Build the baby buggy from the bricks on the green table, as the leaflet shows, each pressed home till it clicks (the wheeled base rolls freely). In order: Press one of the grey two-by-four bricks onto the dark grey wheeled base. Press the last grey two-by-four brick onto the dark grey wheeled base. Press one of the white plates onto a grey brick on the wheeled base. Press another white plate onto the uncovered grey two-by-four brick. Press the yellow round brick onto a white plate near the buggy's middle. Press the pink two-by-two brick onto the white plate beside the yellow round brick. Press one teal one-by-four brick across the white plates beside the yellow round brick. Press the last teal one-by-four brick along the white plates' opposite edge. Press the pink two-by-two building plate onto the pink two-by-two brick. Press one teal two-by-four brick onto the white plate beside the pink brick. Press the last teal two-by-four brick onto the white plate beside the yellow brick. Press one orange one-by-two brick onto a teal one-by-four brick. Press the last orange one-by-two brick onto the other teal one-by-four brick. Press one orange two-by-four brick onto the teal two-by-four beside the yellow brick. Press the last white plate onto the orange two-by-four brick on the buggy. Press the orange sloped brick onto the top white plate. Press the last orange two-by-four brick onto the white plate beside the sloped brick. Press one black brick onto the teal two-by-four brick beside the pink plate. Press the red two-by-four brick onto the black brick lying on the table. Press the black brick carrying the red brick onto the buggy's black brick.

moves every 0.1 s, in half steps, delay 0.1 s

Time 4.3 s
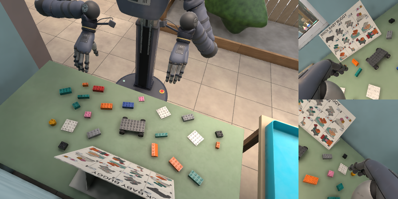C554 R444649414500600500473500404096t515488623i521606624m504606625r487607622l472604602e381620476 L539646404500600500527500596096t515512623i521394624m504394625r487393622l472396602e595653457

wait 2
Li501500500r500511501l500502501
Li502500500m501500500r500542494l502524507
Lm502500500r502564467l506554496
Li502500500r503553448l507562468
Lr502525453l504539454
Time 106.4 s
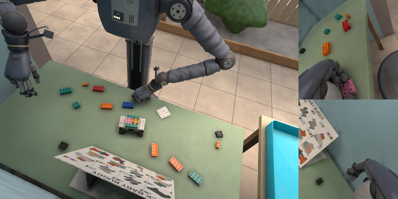C554 R406634359500600500507500400045t515517624i524576625m506577625r490541566l479539560e353597446 L506717412500600500599500514019t517477606i517430608m506456575r490460566l479461559e603637419

Lt500498500i500505500
Lt499500499i500502499m500500499r500500499
Lt500495498i501505497m500500497r500500497l500500498
Lt501491496i502509495l501500497
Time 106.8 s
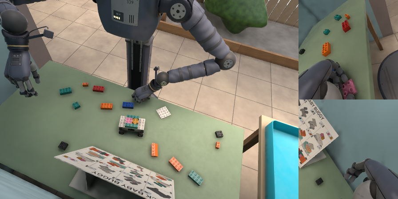C554 R406634359500600500507500400045t515517624i524576625m506577625r490541566l479539560e353597446 L506717412500600500599500513016t517476607i517433608m506456574r490460566l479461559e603637419

Lt501490497m500500497r500500497
Lt501489496i502512495m500500497r500500497l501499497
Lm500500497r500500497
Lm500500497r500500497l500500498
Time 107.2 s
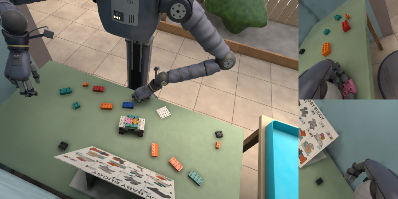C554 R406634359500600500507500400045t515517624i524576625m506577625r490541566l479539560e353597446 L506717412500600500599500513015t518475607i518433608m506456571r490460563l479461557e603637419

Lm500500497r500500497l500500498
hold
Lm500500497r500499497l500499498
hold
Lm500500497l500499498
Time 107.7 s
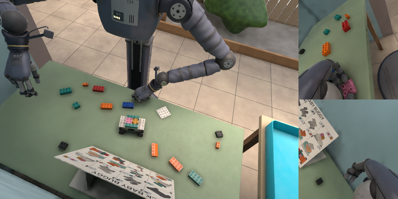C554 R406634359500600500507500400045t515517624i524576625m506577625r490541566l479539560e353597446 L506717412500600500599500513015t518475607i517433608m506456566r490460559l479460553e603637419

hold
Lm500499498r500499499l500499499
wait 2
L500476500r499499499
L500448498
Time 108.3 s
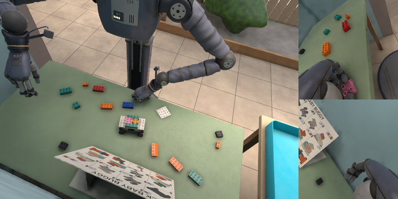C554 R406634359500600500507500400045t515517624i524576625m506577625r490541566l479539560e353597446 L506717412500600500599500513016t518475607i517433608m506455563r490458557l478458551e603637419

L496428485500502500500
L489420467500506500500
L483426444500510500500
L478440426500512500500
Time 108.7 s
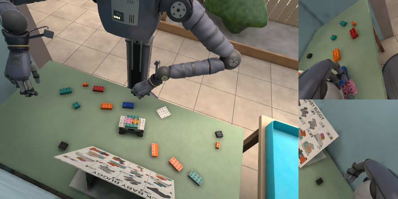C554 R406633360500600500507500400045t515517624i524576625m506577625r490541566l479539560e353597446 L505701407500600500599500510016t518475607i517433608m506455563r490458556l478458551e605632414

L475452417500512500500
L472460411500512500500
L471468407500512502500
L471478405500510500500
